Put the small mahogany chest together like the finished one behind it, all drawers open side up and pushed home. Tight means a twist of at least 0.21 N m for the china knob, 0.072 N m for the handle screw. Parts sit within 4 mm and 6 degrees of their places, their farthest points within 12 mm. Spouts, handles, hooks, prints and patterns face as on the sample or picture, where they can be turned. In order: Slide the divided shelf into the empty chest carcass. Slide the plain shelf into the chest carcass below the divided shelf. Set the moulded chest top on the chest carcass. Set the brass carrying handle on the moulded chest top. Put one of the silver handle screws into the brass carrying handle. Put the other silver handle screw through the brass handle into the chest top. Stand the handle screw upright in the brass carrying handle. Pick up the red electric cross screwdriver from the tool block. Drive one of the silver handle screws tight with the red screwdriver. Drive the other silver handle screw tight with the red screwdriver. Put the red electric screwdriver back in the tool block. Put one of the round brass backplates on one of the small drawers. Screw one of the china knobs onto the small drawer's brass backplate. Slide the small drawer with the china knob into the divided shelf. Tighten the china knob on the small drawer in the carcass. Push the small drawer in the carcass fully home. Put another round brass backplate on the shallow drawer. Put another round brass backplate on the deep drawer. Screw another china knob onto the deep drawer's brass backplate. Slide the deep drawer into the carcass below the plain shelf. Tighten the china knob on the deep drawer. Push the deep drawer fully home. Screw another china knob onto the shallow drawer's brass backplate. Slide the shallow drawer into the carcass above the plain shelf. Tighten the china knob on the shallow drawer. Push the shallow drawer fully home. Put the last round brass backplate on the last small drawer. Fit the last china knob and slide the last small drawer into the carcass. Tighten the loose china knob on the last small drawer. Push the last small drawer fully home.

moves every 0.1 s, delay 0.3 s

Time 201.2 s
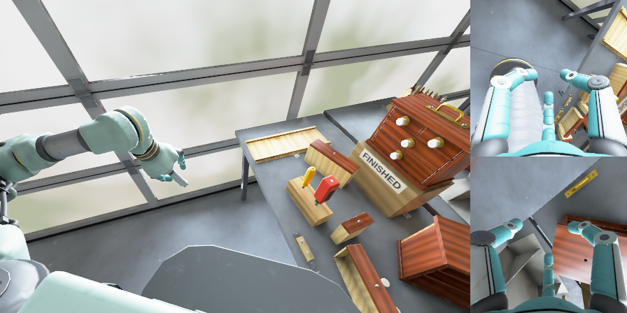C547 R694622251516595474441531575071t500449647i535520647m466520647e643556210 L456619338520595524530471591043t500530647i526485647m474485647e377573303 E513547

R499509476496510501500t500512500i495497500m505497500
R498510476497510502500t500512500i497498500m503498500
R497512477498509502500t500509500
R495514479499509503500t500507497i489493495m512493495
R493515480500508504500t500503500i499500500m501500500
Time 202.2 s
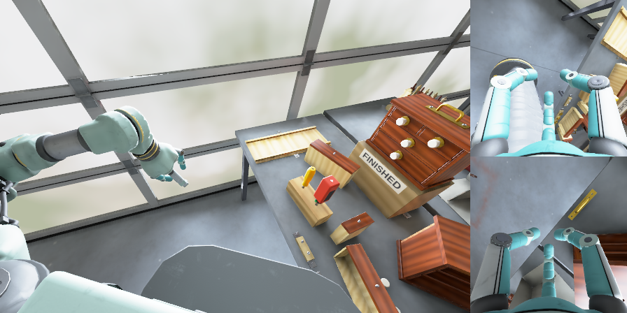C547 R693633232501593464463534586014t500481644i511506643m489506643e643558207 L456619338520595524530471591043t500530647i526485647m474485647e377573303 E513547

R486519488505505503500e498503489
R486519489506504503500e498503489
R486519489506504503500e497504488
R485519491506503502500e497502489
R484519493507503501500e496502488
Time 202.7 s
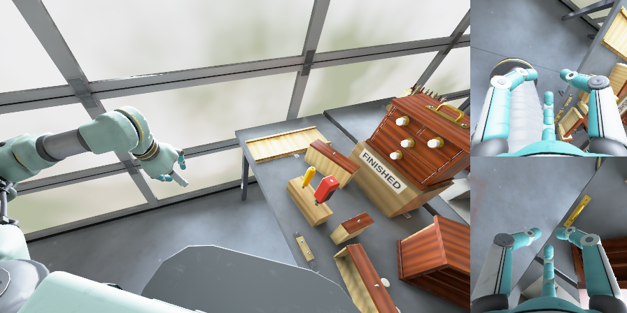C547 R688641227494595469468528591029t500477647i520511647m480511646e642558203 L456618338520595524530471591043t500530647i526485647m474485647e377573303 E513547

R483519496508502500500e496502486
R483519497508502500500
R483520497508501500500
R484520498508501499500
R484519499507500499500
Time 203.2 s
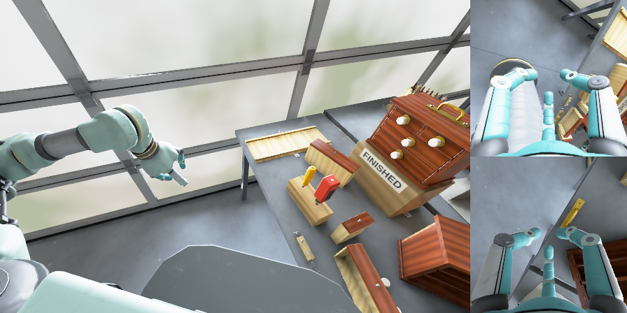C547 R682649225490597478471518594030t500477647i520511647m480511647e640558196 L456618338520595524530471591043t500530647i526485647m474485647e377573303 E513547

R485519502507500498500
R485518504507500497500
R486518505506500497500
R486517506506499497500
R487517506506499497500
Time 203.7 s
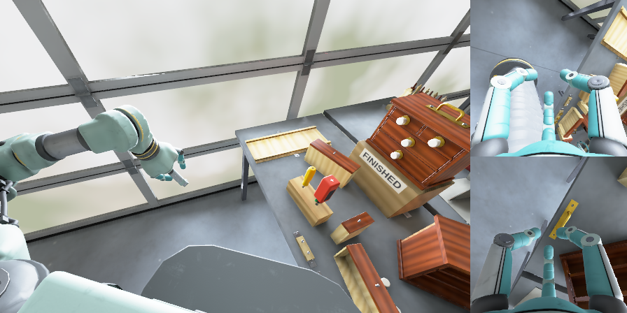C547 R676658225492599489472509596030t500477647i520511647m480511647e639559192 L456618338520595524530471591043t500530647i526485647m474485647e377573303 E513547

R489515506505499497500
R491512505504500497500e503498505
R494507504
hold
hold
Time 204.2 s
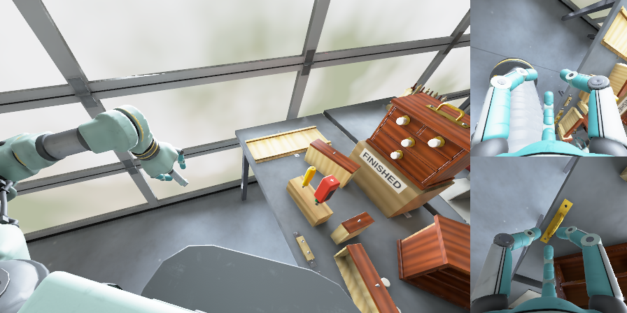C547 R671666228496600497471502596030t500477647i520511647m480511647e639559192 L456618338520595524530471591043t500530647i526485647m474485647e378573303 E513547

hold
hold
R498501501501499500500
R496504503502499499500
R495507505
R494508505502500498500
